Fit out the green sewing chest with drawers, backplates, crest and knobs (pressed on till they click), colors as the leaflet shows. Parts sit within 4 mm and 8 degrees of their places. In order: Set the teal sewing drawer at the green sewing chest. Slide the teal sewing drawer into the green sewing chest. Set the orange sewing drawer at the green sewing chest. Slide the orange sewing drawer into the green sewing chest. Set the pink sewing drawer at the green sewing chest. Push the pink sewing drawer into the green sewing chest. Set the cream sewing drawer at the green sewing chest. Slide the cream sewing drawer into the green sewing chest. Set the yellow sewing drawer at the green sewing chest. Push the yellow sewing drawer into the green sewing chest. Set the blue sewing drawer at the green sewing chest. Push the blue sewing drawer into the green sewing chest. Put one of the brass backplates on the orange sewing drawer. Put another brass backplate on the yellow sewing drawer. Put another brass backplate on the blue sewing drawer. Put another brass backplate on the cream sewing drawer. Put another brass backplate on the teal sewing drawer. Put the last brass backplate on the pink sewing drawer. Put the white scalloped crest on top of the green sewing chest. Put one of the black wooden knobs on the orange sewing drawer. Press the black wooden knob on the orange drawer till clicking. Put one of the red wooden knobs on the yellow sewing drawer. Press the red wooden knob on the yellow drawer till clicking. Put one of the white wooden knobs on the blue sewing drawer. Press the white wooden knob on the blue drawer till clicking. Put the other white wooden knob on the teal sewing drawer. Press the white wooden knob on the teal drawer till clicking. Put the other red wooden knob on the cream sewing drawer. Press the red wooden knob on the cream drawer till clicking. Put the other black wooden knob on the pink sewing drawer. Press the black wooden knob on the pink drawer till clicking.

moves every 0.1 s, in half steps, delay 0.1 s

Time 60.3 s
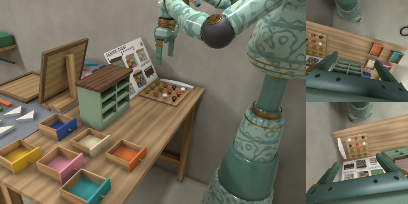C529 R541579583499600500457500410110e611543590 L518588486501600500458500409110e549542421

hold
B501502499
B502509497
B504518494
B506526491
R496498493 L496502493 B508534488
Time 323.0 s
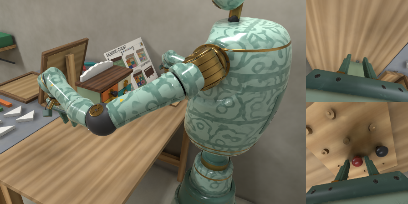C529 R535675586507600494566500575042e599629565 L426648454512597523410501544035e472599392

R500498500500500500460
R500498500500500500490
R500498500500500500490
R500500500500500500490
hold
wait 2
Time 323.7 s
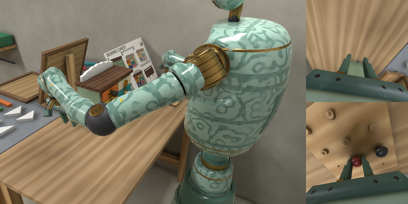C529 R535675587507600494566500575027e599629565 L426648455512597523410501544035e472599392

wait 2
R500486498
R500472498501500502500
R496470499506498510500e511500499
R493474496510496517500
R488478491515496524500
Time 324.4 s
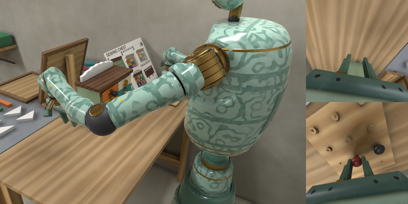C529 R534670586500600498565501576027e601629565 L426648455512597523410501544035e472598392

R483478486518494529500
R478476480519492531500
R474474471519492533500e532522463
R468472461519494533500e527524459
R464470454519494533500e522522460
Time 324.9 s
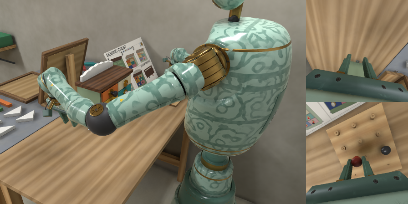C529 R528663580472595514559506580027e610634557 L426648455512597523410501544035e472598392

R458470446521494532500e516520459
R453468439521494532500e511518457
R449464432520496534500e505518456
R446462427520496534500e501518455
R445462423520494534500e495518455
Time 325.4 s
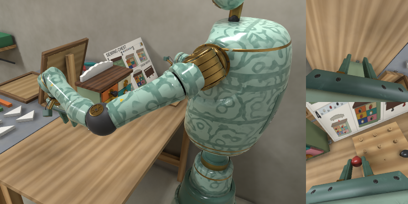C529 R515654563445579529554507584027e612640545 L426648454512597523410501544035e472598392

R442462420521494532500
R440462417521496532500
R438462417520496534500
R437464421520496534500
R437464423522496534500
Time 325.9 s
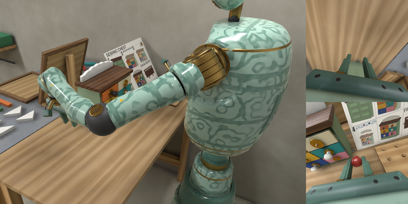C529 R499644542424553539549505587027e606643534 L426648454512597523410501544035e472598392

R439466431523496532500
R443470441523494532500e470502478
R449474455521494532500e474500489
R457480467519496531500
R465486483516496527500
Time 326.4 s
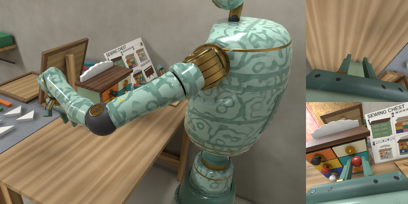C529 R484637527412521543545501589027e597644530 L426648454512597523410501544035e472598392

R477492494514496520500
R490496500
hold
hold
hold
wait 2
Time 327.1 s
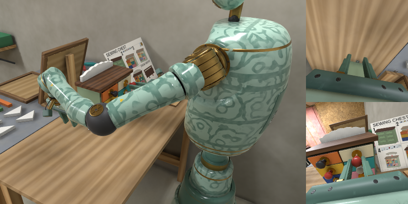C529 R481636526410510543543500590027e596644531 L426648454512597523410501544035e472598392

hold
R493500504501502502500
R486500507
R488500507501502502500
R493500504
R495500503
